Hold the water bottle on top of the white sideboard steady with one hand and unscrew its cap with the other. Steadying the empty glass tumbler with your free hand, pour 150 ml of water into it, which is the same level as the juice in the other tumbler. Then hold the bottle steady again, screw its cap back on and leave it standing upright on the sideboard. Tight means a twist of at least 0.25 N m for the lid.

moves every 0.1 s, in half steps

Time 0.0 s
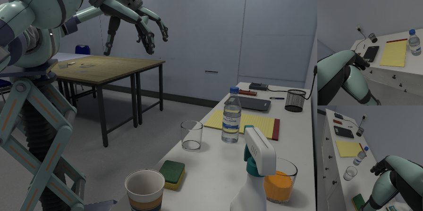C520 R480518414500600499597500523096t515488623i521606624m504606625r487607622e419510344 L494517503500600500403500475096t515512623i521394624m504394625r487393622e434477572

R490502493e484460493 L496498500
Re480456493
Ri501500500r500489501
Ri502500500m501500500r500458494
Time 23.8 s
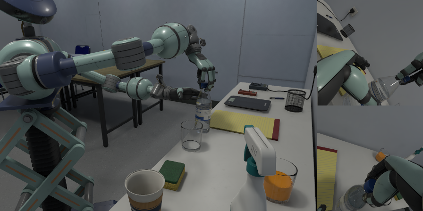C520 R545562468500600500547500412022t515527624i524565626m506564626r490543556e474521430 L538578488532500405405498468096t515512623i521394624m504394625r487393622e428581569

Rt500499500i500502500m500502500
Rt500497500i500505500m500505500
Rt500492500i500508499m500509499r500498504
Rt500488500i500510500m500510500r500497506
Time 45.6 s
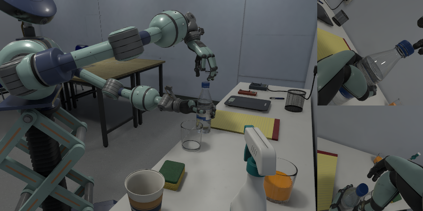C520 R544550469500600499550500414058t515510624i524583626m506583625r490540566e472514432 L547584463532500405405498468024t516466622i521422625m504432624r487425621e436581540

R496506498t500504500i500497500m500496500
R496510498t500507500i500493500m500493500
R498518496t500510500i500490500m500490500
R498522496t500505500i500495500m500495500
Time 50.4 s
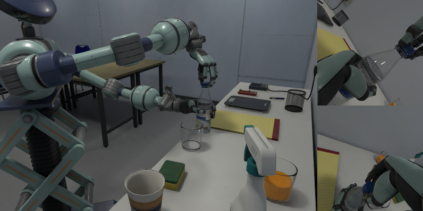C520 R546558469500600499550500414023t514529624i524566625m506568625r490540563e473518432 L547584463532501405405498468024t516467622i521421625m504433623r487426621e436581540

R496498498502498500500t504528489i498486495m499486494
R496498498502486500500r500500497
R496498500500470498500r500501497
R496496498500462498500
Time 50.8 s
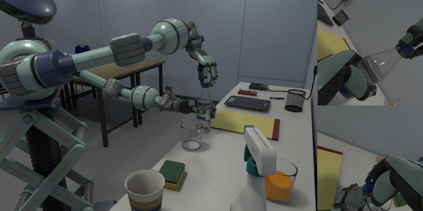C520 R547558469500600500559500419023t516529624i523566625m505568625r490540559e473518428 L548585463532501405405498468024t516467622i521421625m504433623r487426621e436581540

R496496498500460498500e501500480
R496496500500462500500t500531487i498482494m501486494r500501498
R496496500500464500500t498534485i498480493m501484493
R496496500500476500500t498537482i498478492m500483492
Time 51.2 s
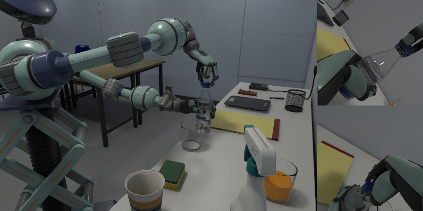C520 R546558469500600500578500438022t520530624i523566625m506567625r490542557e473517419 L548585463533501405406498467024t516467622i521421625m504433623r487426621e436581540

Rt497537482r500501499
Rt495537482
Rt495536483m501482492
hold
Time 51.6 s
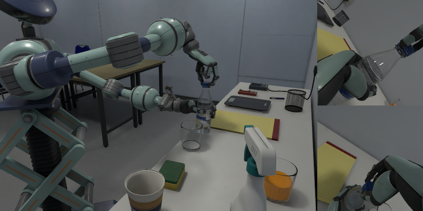C520 R547558469500600500581500441020t520531624i525565625m504567625r490543556e473517418 L548585463533501406406498467024t516467622i521421625m504433623r487426621e436581540

L492504497
Rt494536483i496481493
hold
hold
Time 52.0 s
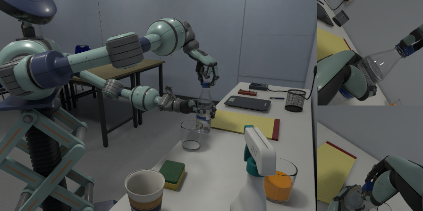C520 R546558469500600500580500441021t520531624i524565625m505567625r490543556e473517418 L548585463533501406406498467024t516467622i521421625m504433623r487426621e436581540

R496494498500484500500t493536483
R496494498500470498500
R496494498500466498500
R496494498500468500500t491536482
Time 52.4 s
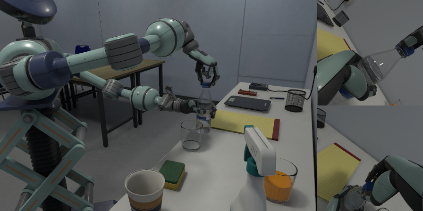C520 R547558469500600500588500453020t520531624i523566625m504567625r490543556e472517413 L548584463533501406406498467024t516467622i521422625m504434622r487426621e436581540

R496494500500478500500
hold
Rt489536483
hold
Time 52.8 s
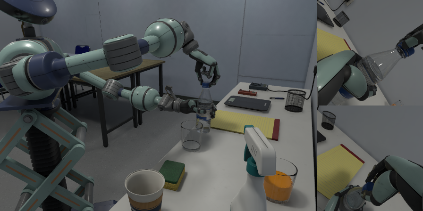C520 R547558469500600500592500461020t521531624i523566625m504567625r490543556e472518411 L548584463534501406406498466023t516466622i521421625m505434622r487426621e436582539

R494496498500494500500
R496496498500486500500
R496496500500478500500
R496496500500476498500
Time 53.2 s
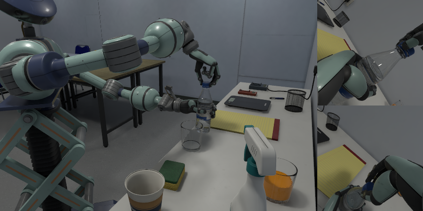C520 R546558469500600500595500468020t521531624i523566625m504567625r490543556e472518409 L548584463534501406406498466023t515466622i521421625m505435622r487426621e435582539

R496496500500478498500
R496496498500486500500
R496496500500492500500
R496496500
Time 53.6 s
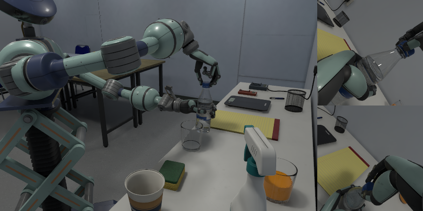C520 R546558469500600500597500476020t520531624i523565625m504567625r490543556e472519407 L548584463534501406406498466023t516466622i521421625m505435622r487426621e436582539

Lt499489497m500504499r501502500
R496496498500496500500
R496496498500486500500
R496496498500476500500t494536482i499483494m501479491
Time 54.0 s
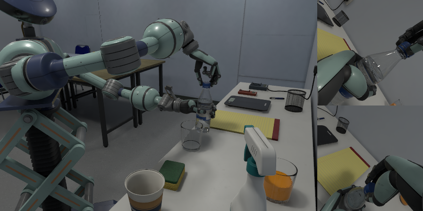C520 R546558469500600500598500478020t510531624i523563624m505570626r490543556e471519406 L548584463533501406406498467023t515466622i521421625m504435622r488427621e436581540

R496496498500472498500t503535483i499487495m500477489e502508498
R496496498500470498500t508534484i499491496
R496494498500470500500t512534485i498494497
R498494498500472500500t514534485i498495498
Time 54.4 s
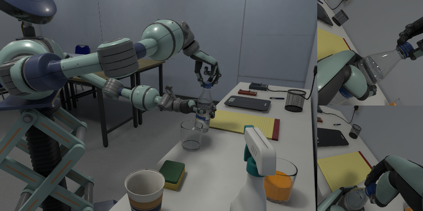C520 R546558469501600500600499501017t500532622i524556622m508571625r490543556e470520401 L548584463532501405405498468023t516466622i521421625m504435622r488427621e436581540

R498494498500482500500t515534485
hold
Rt515535484i498492497m498476490
R496496500
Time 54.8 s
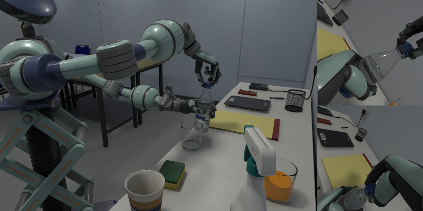C520 R546558469501600500600499509018t503531622i523558623m508571625r490543556e470521400 L548584463532501405405498468023t516466622i521421625m504436622r488427621e436580540

Rt512528490i499494498m498481493
Rt503510498i499498499m498493498
Rt497500500i500500499m499500500
Rt497500499i500501500
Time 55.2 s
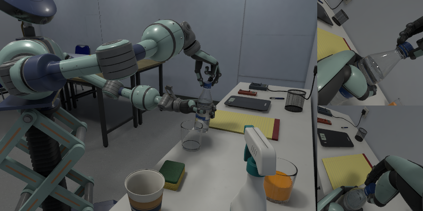C520 R546558469501600500600499509021t503529623i523559623m507571626r490543556e470521400 L547584463532501405405498468023t516466622i521421625m504436622r488427621e436581540

Rt499500499m500501500
Ri500501500
Rt500499499i500503500m500503499
Rt504493500i500510501m500506499r500499503
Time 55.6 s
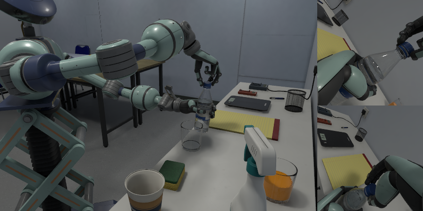C520 R546558469501600500600499509024t502528622i524560623m508573626r490543556e470521400 L547584463532501405405498468023t516466622i521421625m504436622r488427621e436581540

Rt510488501i500517502m499509500r500498506
Rt511488501i500515501m499508500r500497507
Rt508494501i500508501m499504500r500499506
Rr500500504
